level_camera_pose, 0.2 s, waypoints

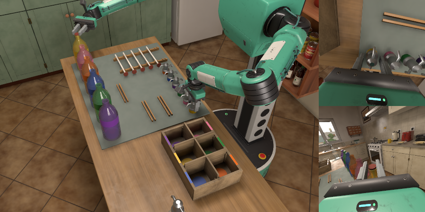R -430 825 1345, -26 0 -97, -97 0 26, 24. L 144 1010 998, -1 100 1, -39 -1 92, 46. Base. Camera 1055, -1 71 70, 100 2 0
R393706586474500403403500526024 L536752500499600501461499592046 B500500500

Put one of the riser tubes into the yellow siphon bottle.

R393706586474500403403500526064 L536752499499600501461499592006
